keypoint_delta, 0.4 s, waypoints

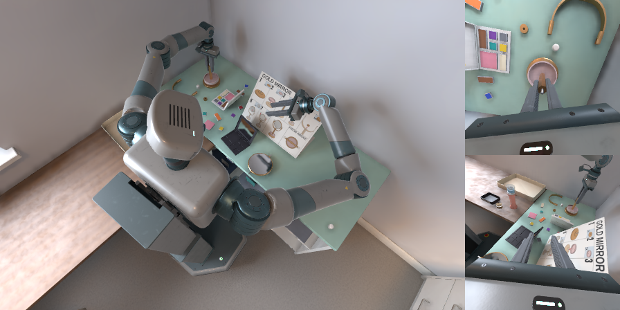R 191 852 678, -70 61 36, 42 -5 91, 45. L -142 1001 1122, 0 100 0, -90 0 43, 18. Base. Camera 1110, 0 89 45, 100 0 0

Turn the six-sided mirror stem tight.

R501500500498499500498500500 L498500498485500487515500513 B500500500
